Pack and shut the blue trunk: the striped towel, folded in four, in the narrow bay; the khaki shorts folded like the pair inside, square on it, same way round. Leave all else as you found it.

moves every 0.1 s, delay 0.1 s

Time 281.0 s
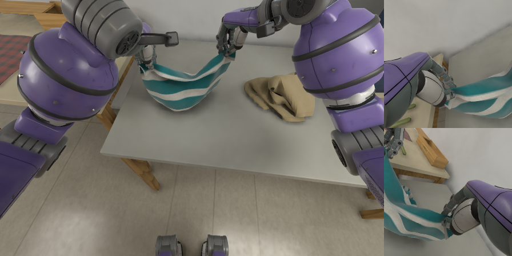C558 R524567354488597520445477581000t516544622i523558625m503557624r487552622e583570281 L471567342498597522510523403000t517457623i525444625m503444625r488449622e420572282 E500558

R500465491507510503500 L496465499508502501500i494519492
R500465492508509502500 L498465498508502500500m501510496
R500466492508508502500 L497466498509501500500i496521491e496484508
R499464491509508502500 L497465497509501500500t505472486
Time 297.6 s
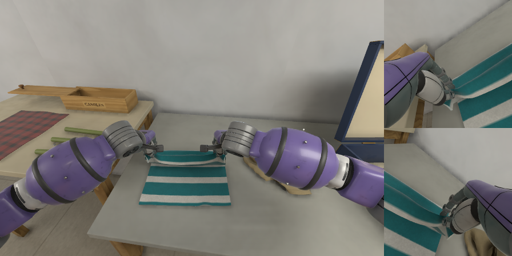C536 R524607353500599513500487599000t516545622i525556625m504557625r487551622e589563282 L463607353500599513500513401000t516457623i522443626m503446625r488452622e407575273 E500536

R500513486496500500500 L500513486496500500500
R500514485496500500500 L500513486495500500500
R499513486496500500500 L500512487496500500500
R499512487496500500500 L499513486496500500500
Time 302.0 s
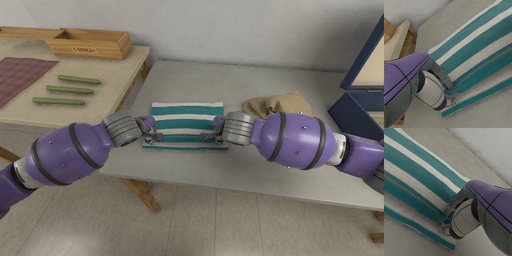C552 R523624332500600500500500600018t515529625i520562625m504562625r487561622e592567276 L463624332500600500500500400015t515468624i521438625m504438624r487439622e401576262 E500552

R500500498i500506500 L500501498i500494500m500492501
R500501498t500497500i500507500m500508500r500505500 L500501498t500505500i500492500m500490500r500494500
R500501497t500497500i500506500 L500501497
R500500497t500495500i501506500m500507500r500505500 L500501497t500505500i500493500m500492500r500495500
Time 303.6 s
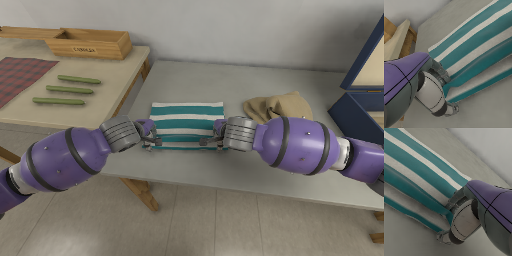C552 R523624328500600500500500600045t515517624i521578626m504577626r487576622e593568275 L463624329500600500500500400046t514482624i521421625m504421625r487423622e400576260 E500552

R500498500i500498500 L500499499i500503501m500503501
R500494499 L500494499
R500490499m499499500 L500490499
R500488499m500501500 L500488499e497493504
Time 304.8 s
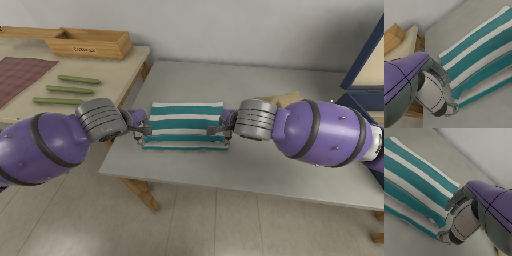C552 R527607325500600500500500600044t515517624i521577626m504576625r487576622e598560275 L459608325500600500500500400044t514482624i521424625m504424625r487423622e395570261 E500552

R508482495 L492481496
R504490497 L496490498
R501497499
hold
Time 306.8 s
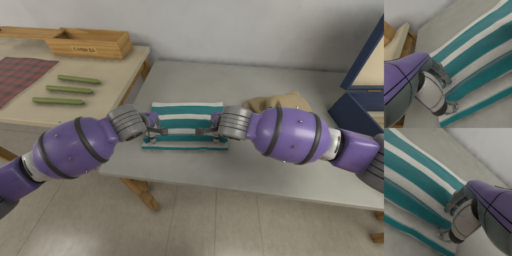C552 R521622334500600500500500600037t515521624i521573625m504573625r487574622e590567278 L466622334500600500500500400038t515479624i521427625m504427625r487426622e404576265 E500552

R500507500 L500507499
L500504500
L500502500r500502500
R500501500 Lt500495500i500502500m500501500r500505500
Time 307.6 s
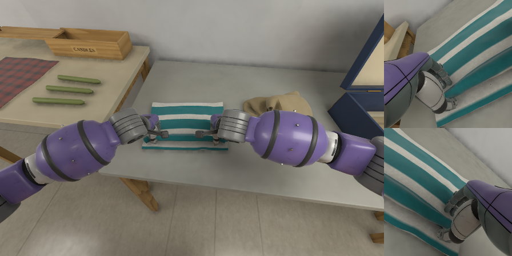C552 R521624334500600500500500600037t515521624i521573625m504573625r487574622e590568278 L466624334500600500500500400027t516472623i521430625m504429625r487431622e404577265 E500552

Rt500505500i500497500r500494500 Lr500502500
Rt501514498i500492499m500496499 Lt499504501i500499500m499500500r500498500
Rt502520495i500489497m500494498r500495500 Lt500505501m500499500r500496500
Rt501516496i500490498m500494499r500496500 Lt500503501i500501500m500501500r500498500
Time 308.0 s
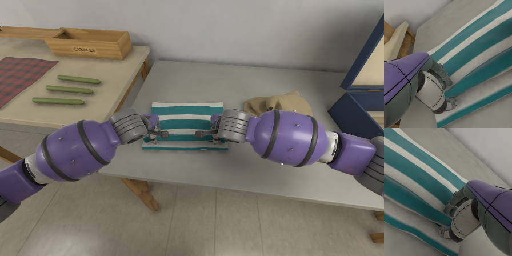C552 R521624334500600500500500600020t516533623i521566624m504569624r487568622e590568278 L466624334500600500500500400029t515474624i521430625m504430625r487431622e404577265 E500552

Rt500507498r500496500 Lt500498500m500501500r500503500
Rt499498501i500499500r500496500 Lt501491499i500504500m500502500
Rt499495502i500500501r500496500 Lt501487497i500506499m500503499r500504500
Rt499495502i500501501m500499501 Lt501489497i500507498m500504499
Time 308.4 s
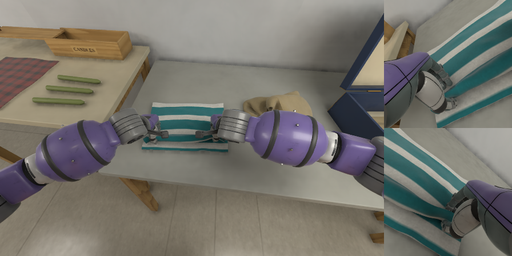C552 R521624334500600500500500600010t516538621i521562624m504565624r487564622e590568278 L466624334500600500500500400024t516470624i521432625m504431625r487434622e404577265 E500552

Rt500495502i500502501m500500501r500499500 Lt500490497i500507498m500505499r500503500
Rt500493502i500503501m500501501r500503500 Lt500493498i500506499
Rm500500501 Lt501488496i500508498m500505499
Rt500498501r500501500 Lt501488496i499508498m500505499r500502500
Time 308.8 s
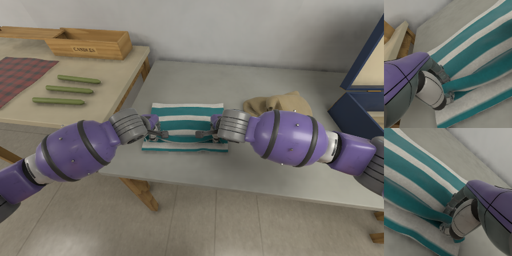C552 R521624334500600500500500600018t515531624i521563625m504565625r487563622e590568278 L466624334500600500500500400007t516459621i521439624m504436624r487437622e404577265 E500552

Rt500503500i500501500m500499500r500496500 Lt501486495i499510497m500506499r500502500
Rt501512497i500495499m500497499 Lt501489495r500503500
Rt501519494i500491498m500495498 Lt501491497i500509498r500503500
Rt502519493i500490497m500494498r500498500 Lt501493498i500508498m500502500r500503500
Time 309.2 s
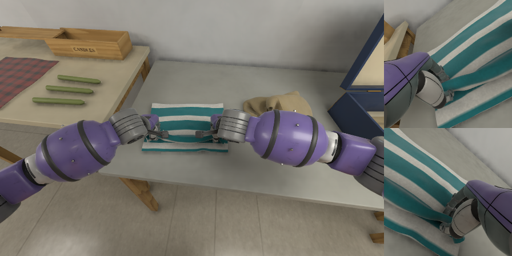C552 R521624334500600500500500600007t516540622i521560624m504563625r487560622e590568278 L466624334500600500500500400002t516457621i520440624m504440623r487440622e404577265 E500552

Rt502518492i499489496m500494498r500498500 Lm500502500
Rt502517492i499488496m500494498 Lt501491497i500509498m500503500r500502500
Rt503521490i499485495m500494498 Lt501486494i500512496m500505499r500502500
Rt503522489i499485494m500494498r500498500 Lt501483492i499514495m500506498r500502500
Rt503523489i499484494 Lt502478489i499517493m501507497r500502500
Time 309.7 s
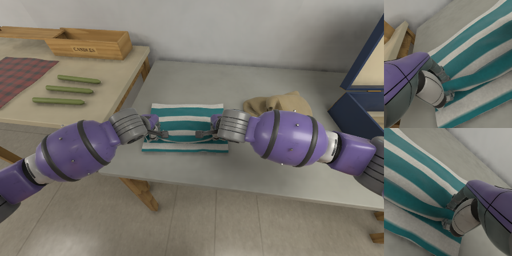C552 R521624334500600500500500600001t516542621i521559624m504559623r487559622e590568278 L466624334500600500500500400002t517457622i521440625m504441624r487442622e404577265 E500552

Ri499483494m501494498r500498500 Lt502477488m501507497
Rt503523488r500498500 Li499518493
Rt503524488i500482493m501493497 Lm500507497r500501500
Ri500482493m500493497r500498500 Lt503477488
Lm500507497r500501500
Lt503476488i500519493r500501500
Rt503525487m500492497r500499500
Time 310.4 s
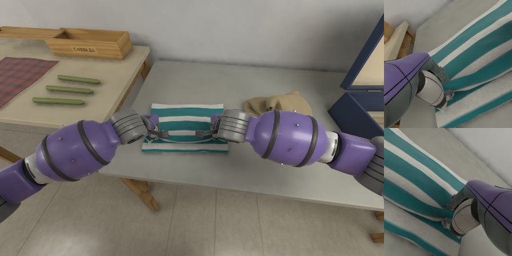C552 R521624334500600500500500600000t516543622i521559625m504557624r487555622e590568278 L466624334500600500500500400000t515456622i519441625m504443624r487445622e404577265 E500552

Ri499481492 Lm501508497r500501500
Lr500502500
Lt504475487i501520492
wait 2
R500497499496500500500 L500498500496500500500
R500494499492500500500 L500495499492500500500
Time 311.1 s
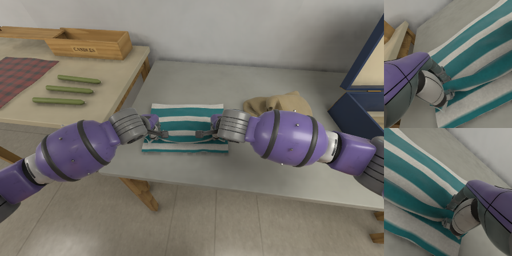C552 R521624334500600500500500600000t516543622i520559625m504557624r487554622e590568278 L466624334500600500500500400000t517456622i522441625m505443624r487447622e404577265 E500552

R500493500491500500500r500499500e498490508 L500493499491500500500
R500493499491500500500 L500492499491500500500
R500492499491500500500 L500492500490500500500
R501493499491500500500 L500493499490500500500m500508497
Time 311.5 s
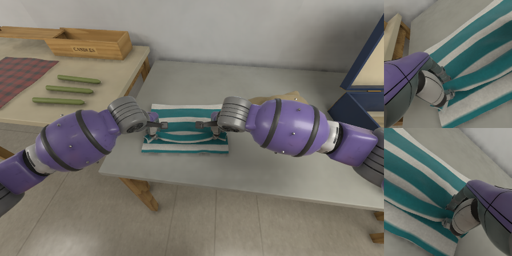C552 R521621333500599488500512599000t515543622i520559625m504557624r487554622e589564280 L466621333500599488500488401000t517457622i522441625m505443624r487447622e405575268 E500552

R501493499491500500500 L500493499491500500500
R500493499491500500500 L500492499491500500500
R500493499490500500500 L499492499491500500500m500508496
R500493499491500500500 L499493500491500500500
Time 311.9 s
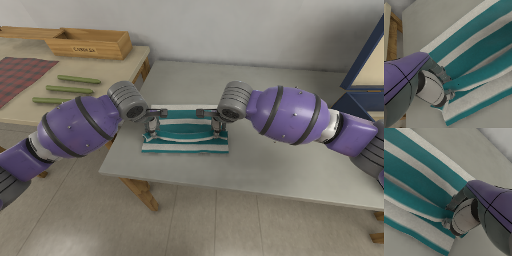C552 R521618332500597474501526597000t515543622i520559625m504557624r487553622e587562283 L466618332500597474500474403000t517457622i522442625m505444625r487447622e408573273 E500552

R500495500495500500500 Lt502474486
R500498500498500500500t504526487 L501499500498501501500
L500500499
L500500499500500500500
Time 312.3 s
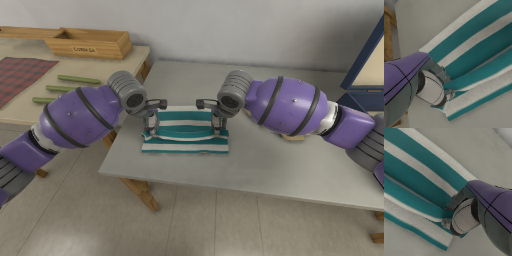C552 R521616331500594466500534594000t515543622i520559625m504557624r487553622e586561284 L466616332500594466499466406000t517457622i522442625m504444624r487447622e409571275 E500552

L500500500
hold
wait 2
Rt502517491i500487495m501498498r500504500 Lt501482492i498512495m500503498r500496500
R500500499t500495500i500504500m500510501r500515501 L500500499t499505500i498496499m500490500r500485501
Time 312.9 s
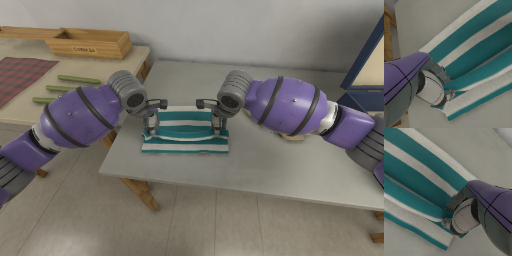C552 R521616331500594466500534594000t515543622i520559625m504557624r487554622e586561285 L466616332500594466500466406000t517457622i522442625m504444624r487447622e409571275 E500552

Rt499475502i500517500m500517501r500520500 Lt498525502i499482500m500481501r500475500
Rt499471502i500521500m500516501r500521499 Lt498530502i499480500m500483501r501480499
Rt500475502m500515501 Lt499526502i500483501m500485501
Rt500489500i500507500m500508500 Lt500511500i500493500r500495499
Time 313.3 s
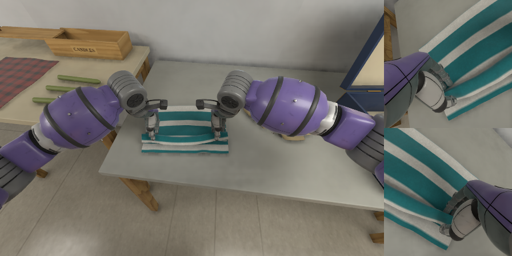C552 R521616331500594466500534594033t515524624i521573625m504572625r487573622e586561284 L466616331500594466499466406033t515475624i521427625m504428625r487425622e409572275 E500552

Rt500498500r500503500 Li500499500m500496500
Rm500501500 Lt500499500
hold
hold
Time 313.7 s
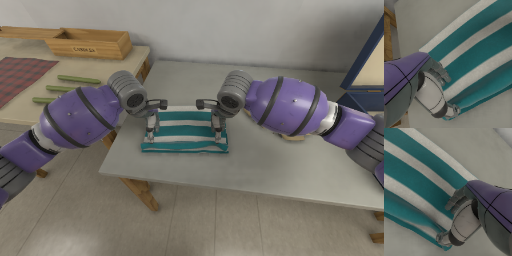C552 R521616331500594466500534594050t515514624i521580625m504580625r487580621e586561284 L466616331500594466499466406050t515486624i521421625m504420625r487420621e409572275 E500552

L500499500
R500499499 L500499499
hold
L500500499
R500499499 L500499499
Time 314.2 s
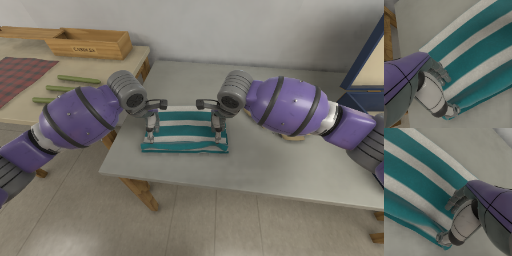C552 R521616331500594466500534594050t515514624i521580625m504580625r487580621e586561284 L466616331500594466499466406050t515486624i521421625m504420625r487420621e409571275 E500552

hold
L500499499
R500500499
R500499499 L499499499
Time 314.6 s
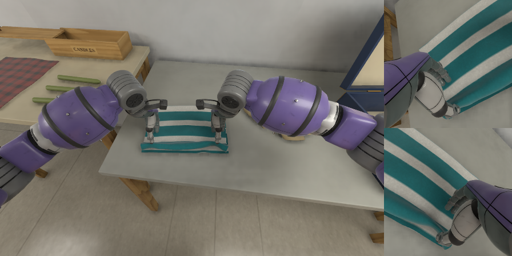C552 R521616330500594466500534594050t515514624i521580625m504580625r487580621e586561284 L466615331500594466499466406050t515486624i521421625m504420625r487420621e409571275 E500552

R500498499 L499499499
R500498499 L500498499
R500498499 L501498499
R500498499 L500498499
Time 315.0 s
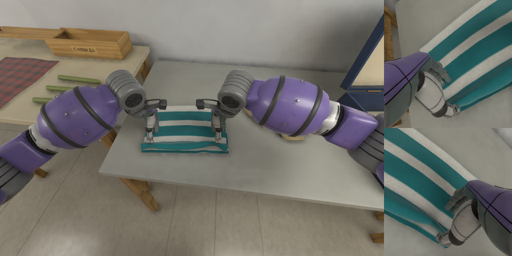C552 R521615330500594466501534594050t515514624i521580625m504580625r487580621e587560284 L466615330500594466500466406050t515486624i521421625m504420625r487420621e409571275 E500552

R500498500 L500498499
R500498499 L500498499
R500497499 L500497499
R502492498504497500500 L498491499504503500500
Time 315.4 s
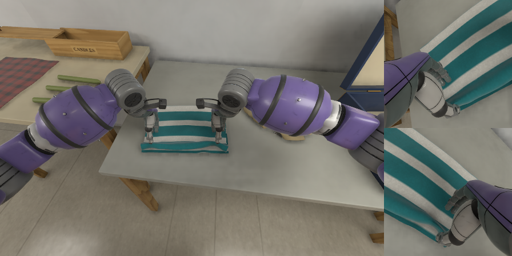C552 R521614330500594466500534594050t515514624i521580625m504580625r487580621e587560284 L466614330500594466499466406050t515486624i521421625m504420625r487420621e408571275 E500552

R505485498509494500500 L496485498509506499500
R507481497511493501500e518489492 L495481497511507499500e481490490
R507481497511493501500 L494481496511507499500
R507481497511492501500 L494481497511508499500
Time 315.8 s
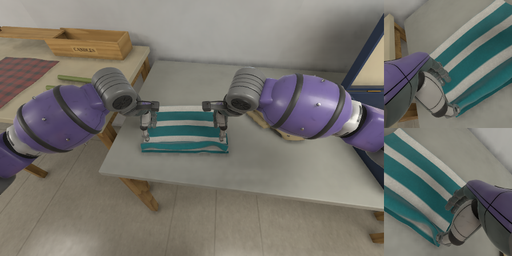C552 R523607329501598479492521597050t515514624i521580625m504580625r487580621e592558282 L464607329498598479491479403050t515486624i521421625m504420625r487420621e403569272 E500552

R506482497511492501500 L494482497510508499500
R504488498507495501500 L496488498507505499500
R502496499
L500500501
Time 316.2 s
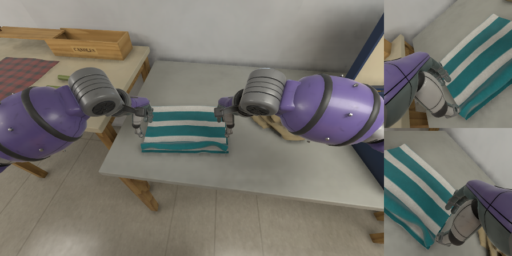C552 R526601329501600492483508598050t515514624i521580625m504580625r487580621e599555278 L462601329498600492482492402050t515486624i521421625m504420625r487420621e396565267 E500552

hold
R500500501t500502500i500499500m500498500r500498500 L500500501t500499500i500502500m500502500r500501500
R500503512501502500500t500503500m500499500 L501503512501498500500t500496500
R500507527502503500500t500501500m500499500r500499500 L501507526502497500500t500499500i500501500
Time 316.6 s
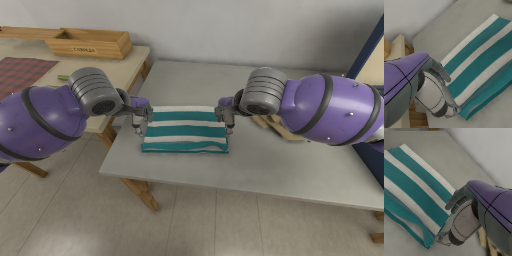C552 R526602331501600492484508598048t515516624i521579625m504578625r487579621e598555278 L462602331498600492483492402048t515485624i521422625m504422625r487421621e398566268 E500552

R499510534502503500500t500502500i500499500m500499500r500498500 L502510534502496500500t500497500i500502500r500503500
R499510535502504500500t501510499i500494500m500497500r500496500 L502510536502496500500t500491499i500506499m500503499r500504500
R499509535502504500500t500503500i500497500m500496500e484502511 L502509535502496500500t500497500i500503500m500503500
R499509535502504500500t500506500i500496500r500496500e484501511 L501509534502496500500t500493499i500504500m500503500r500504500
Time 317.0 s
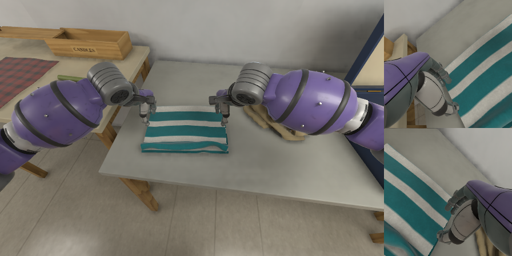C552 R525606346501600494490506599038t516522624i521575625m504576625r487575621e591557283 L463606346499600494489494401038t515478624i521426625m504424625r487424621e405568274 E500552

R499509534503504500500t499498500i500499500m500499500r500499500e483502511 L502509534503496500500t500502500i500500501m500501500r500501500
R499510535503504500500t500502500i500498500m500499500r500497500e482503511 L502510535503496500500t500499500i500501500r500503500
R499509535503504501500t501511498i500494499m500496499e480502511 L502509535503497500500t500492499i500505499m500503499
R499509535503504501500t500502500i500497500m500496500r500496500 L502509535503497500500t500498501i500504500m500504501r500503500
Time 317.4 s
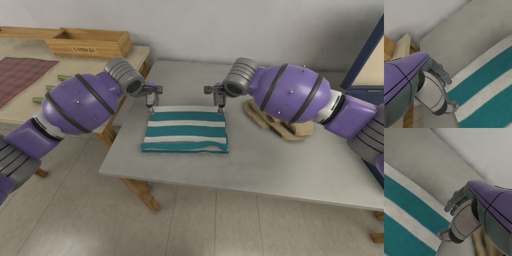C552 R525610359500600496495504600037t515522624i521574625m504574625r487573621e585557287 L464609360499600496494496400037t515478624i521427625m504426625r487427621e412569279 E500552

R499509535503503500500t500501500i500499500m500499500 L502509535503496500500m500504500r500503500
R499509534503503500500t500506499i500496500m500497500 L502510533502496499500t500500501m499500500
R499506522502503500500t499498500i500499500m500498500 L501506522502497500500t500501500m500502500
R500502509t500504500i500497500 L500502509
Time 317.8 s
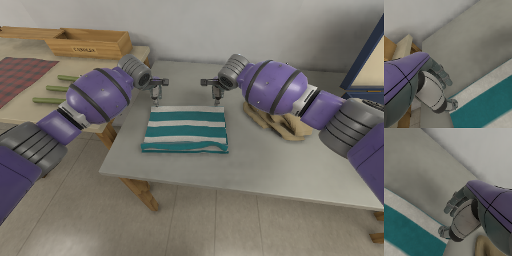C552 R525614374500600499500501600026t516529623i521569625m504570625r487570621e575558291 L465614374500600499499499400030t515475625i521431626m504429625r487430621e422568286 E500552

Rt499495501i500501500
R500499500i500501501
hold
R500505500 L500505501
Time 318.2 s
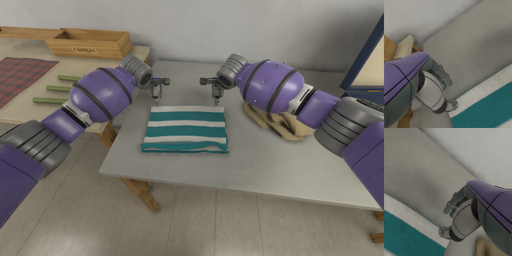C552 R525614375500600500501500600029t515526624i521569625m504569625r487570621e573558292 L464614375500600500500500400030t515476624i521431626m504431625r487430621e424568287 E500552

R501509501 L499509501
R502512501 L499512501
R502513501 L499513501
R502512501 L499513501
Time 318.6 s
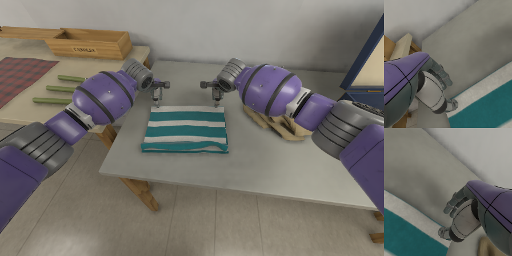C552 R525619375500600500501500600029t515525624i521570626m504569625r487570621e572560292 L464619375500600500500500400030t515476624i521431626m504431625r487430621e425569286 E500552

R502512501 L499512501
R502512500 L500512501
R502512500 L500512501
R502509501 L500508501
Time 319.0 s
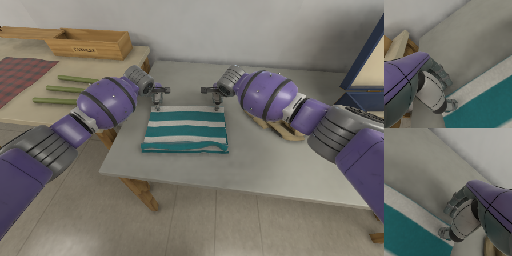C552 R526623375500600500501500600029t515525624i521570626m504569625r487570621e571562291 L464623376500600500500500400030t515476624i521431626m504431625r487430621e426571286 E500552

hold
Rt500499500
hold
Rt500501500i500498499m500499500r500499500 Lt500498500i500502500m500502500r500501500
Rt500503500i500496499r500494500 L499501500t500496499i500503499m500501499r500506500
R500501499t500500501i500498499r500499500 L499502500t500499500i500501500m500501500r500501500
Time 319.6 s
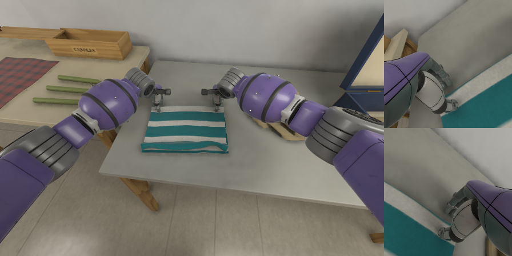C552 R526625376500600500501500600030t515524624i521569626m504569625r487570621e570563291 L464624376500600500500500400030t515476624i521431626m504431625r487431621e427571286 E500552

Rt500503500i500498500r500497500 L500502500t500499500
Rt501510498i500495499m500497499r500497500 Lr500498500
Rt500502499i500501500m500500501r500499500 Lt500499500i500502500m500501500r500501500
Rt500507499i500498500m500498500r500497500 Lt500498500r500505500
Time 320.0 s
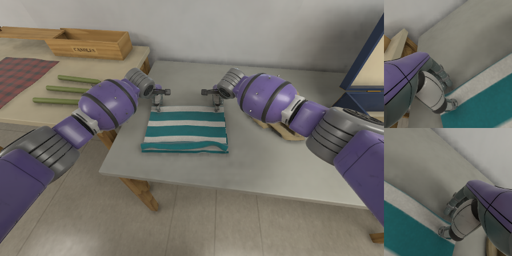C552 R526625375500600500501500600024t515528624i521565625m504568625r487565622e571563291 L464625376500600500500500400028t515474624i521432626m504432625r487432621e427571286 E500552

Rt499497501i500503501m500501501r500501500 Lt501491498i500505499m500503499r500506500
R500501500t500504499i500498500m500499499r500498500 L500502500t500499500i500501500m499500500r500501500
Rt499498501i500500501m500499500r500501500 Lt500494498i500504499m500502499r500503500
Rt499500500i500499500r500497500 L500501500t500502501i500500501m500500501r500499500
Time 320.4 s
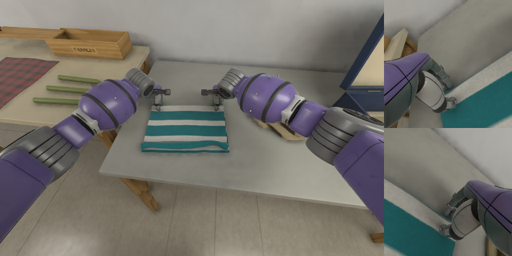C552 R526625375500600500501500600021t515531624i521566625m504567625r487564622e571563291 L464625376500600500500500400020t515470624i521436625m504434625r487437621e427571286 E500552

Rt500507499i500496499m500497500 Lt500498500i500501500m500501500r500502500
Rt500499501i500499500r500501500 Lt501489497i500506498m500503499r500502500
Rt500504499i500496499m500499499r500498500 Lt500499501i500502500m500504500r500501500
R500501500t500498501i500501501m500500501r501500500 L500501500t500499500i500502500m500501500r500503500
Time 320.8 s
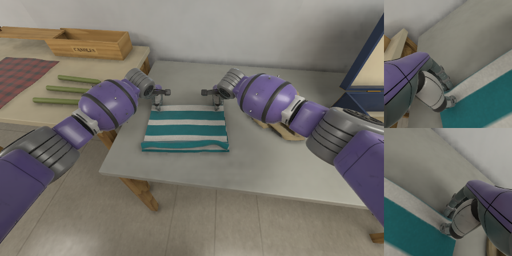C552 R526625375500600500501500600015t515533624i521563625m504564625r487563622e571563291 L464625376500600500500500400012t516465623i521440624m504437624r487439621e427571286 E500552

Rt500501500i500499500m500500501r500497500 Lt501490497i500506498m500503499r500503500
Rt501509498i500496499m500497500r500497500 L500501499t502479492i499514495m500506497r500504500
Rt501517495i500490497m500494498
R500501500t502521492i500488496m500493497r500497500 Lt502482493i499512496m500505499r500502500
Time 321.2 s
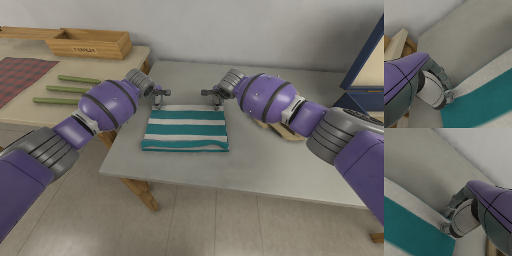C552 R526625375500600500501500600006t516539623i521559624m504562625r487559622e571563291 L464625376500600500500500400002t516458621i520442624m504441623r487442621e427572286 E500552

Rt502518492i500489496m500494497 Lt502482492i500514495m500504499e497497501
R500501499t502518491i499487495m500495498r500498500 Lt503479490i500516494m500505499r500502500
Rt502517492i499488496 L500500499t503481491r500503500
Rr500499500 Lt502483493i499514495
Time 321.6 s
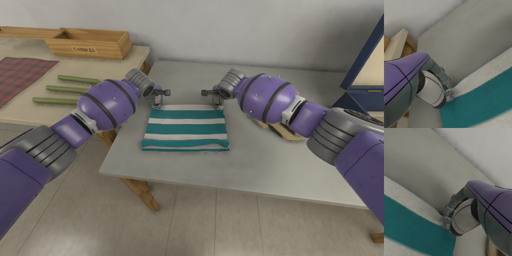C552 R526625375500600500501500600000t516543621i521558624m504558623r487557622e571563291 L464625376500600500500500400000t516458621i521443624m504444623r487444621e426571286 E500552

Rt502515493r500499500 L500501500t502486495i499513496m501503500r500502500
Rt502517493i499487496m500496499r500498500
Rt502520490i499485494m500495498 Lt502485494i500514495m500504499r500502500
Rt503523489i499484494m500494498 L500501499t502483493i500515495m500504499r500502500
R500501499t503525488i499482493m501493498r500499500 Lt503475487i499520492m500507497r500502500
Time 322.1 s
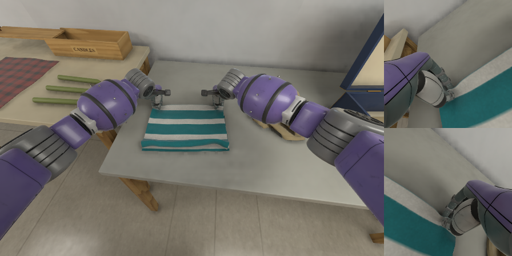C552 R526625375500600500501500600000t516543622i521558625m504557623r487555622e571563291 L464625375500600500500500400000t516458622i521443625m504444624r487447621e426571286 E500552

Rt503525487 Lt503474487
Rt503525487r500499500 Lt502473486i496520491m500507497r500502500
Rt503526486i498481492m500493497r500498500 Li492518492
hold
